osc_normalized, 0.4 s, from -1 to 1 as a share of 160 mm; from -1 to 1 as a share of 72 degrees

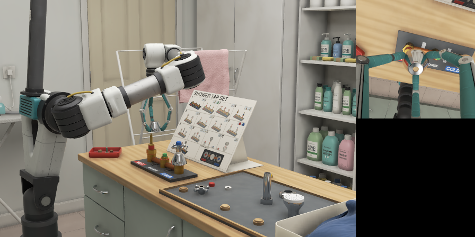R 495 13 1035, 0 -1 -100, -34 -94 1, 50, tips 0 -31 199, 27 16 199, -28 16 199. Base. Camera -575 -1607 1430, 58 79 -18, 81 -59 -1

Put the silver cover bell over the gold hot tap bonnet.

[-0.010, 0.045, -0.007, 0.004, 0.002, 0.011, 0.59, 0.000, 0.000, 0.000, 0.000, 0.000, 0.000, 0.000, 0.000, 0.000, 0.000, 0.000, 0.000]
